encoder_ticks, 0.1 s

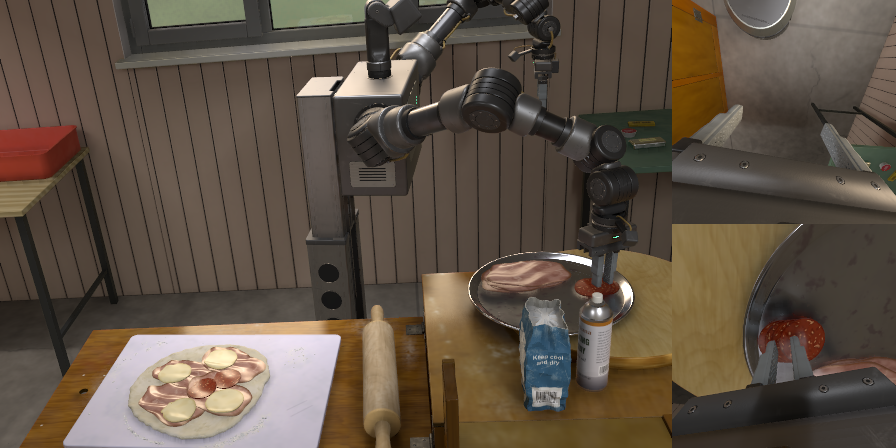R joints -56 145 19 76 -50 37 3, 575 -502 157, -3 -3 -100, -83 -56 4, 19. L joints 139 36 -125 110 -75 35 157, 478 297 308, 0 0 -100, 0 100 0, 110. Torso joints 767. Base. Camera 378 -1934 978, -22 88 -43, 98 20 -9
1411,3698,2270,2918,1485,2470,2082,19,3629,2457,631,3303,1200,2443,3836,110,767,0,0,2048

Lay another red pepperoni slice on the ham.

1414,3689,2267,2927,1487,2462,2081,19,3628,2456,631,3302,1200,2444,3836,110,767,0,0,2048
